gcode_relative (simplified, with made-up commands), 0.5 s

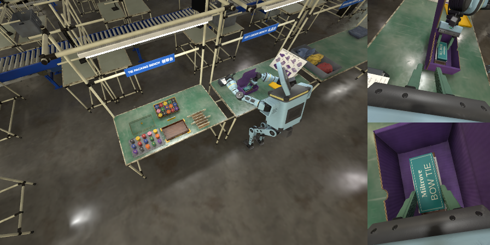R 583 -20 853, -1 44 -90, 100 2 0, 54. L 665 210 1006, -1 -77 -63, -100 0 2, 30. Base. Camera -491 1517 2548, 48 -19 -85, -43 -90 -4

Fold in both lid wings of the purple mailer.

T1 G91 G1 X0.0 Y-2.0 Z52.8 A0.0 B0.0 C0.0 S69.0
